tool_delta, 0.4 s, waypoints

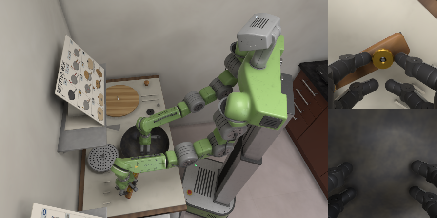R -83 1297 731, -1 100 -1, -1 -1 -100, 70, tips 18 -43 147, 18 43 146, -18 43 146, -18 -43 146. L -167 1227 446, 0 100 0, -70 0 -72, 28, tips 19 22 147, 18 -22 147, -18 -12 143, -18 12 143. Base. Camera 1327, 2 78 63, 100 -2 0

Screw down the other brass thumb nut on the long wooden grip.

R505497514500501500485t500500500i500494500m500500500r500507501 L506515500501500394501t500500500i500499500m500490503r500511503
